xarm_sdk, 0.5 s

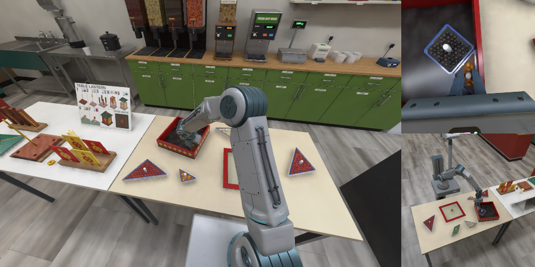R 555 295 912, 38 -10 -92, -23 -97 1, 16. Base. Camera 4 164 1566, 70 12 -71, 17 -99 0
arm.set_servo_cartesian([554.7, 294.6, 911.8, 179.5, -23.2, -13.1])
arm.set_gripper_position(124)
base.move(0.0, 0.0, 0.0)

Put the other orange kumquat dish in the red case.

arm.set_servo_cartesian([509.8, 295.2, 962.3, 179.8, -23.7, -3.7])
arm.set_gripper_position(263)
